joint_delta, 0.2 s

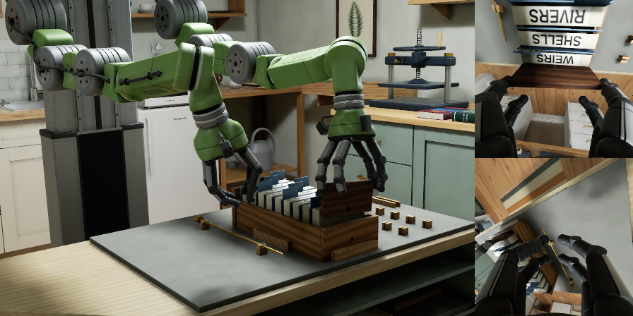R joints -7 50 27 23 160 118 -98, 688 -52 162, 0 35 -94, -39 -87 -32, 13, tips 18 -15 147, 18 14 146, -18 15 147, -18 -15 146. L joints 2 56 15 28 153 105 56, 753 180 155, 21 -10 -97, 0 99 -10, 126, tips 18 78 144, 18 -71 145, -18 -53 149, -18 53 149. Torso joints 716. Base. Camera 1612 -689 446, -81 56 -19, 57 82 -3

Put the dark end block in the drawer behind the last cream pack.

Rt500500500i500501500m500500500r500500500 L500484509512502499500492t500491503i500517504m500500500r500501500 B500500500
